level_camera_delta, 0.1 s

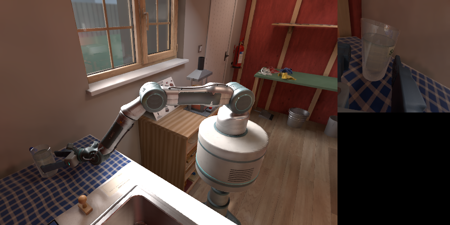R -557 628 698, -96 18 20, 21 0 98, 90. Base. Camera 822, 0 48 88, 100 -1 0

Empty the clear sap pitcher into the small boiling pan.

R479505502500499500500 B500500500
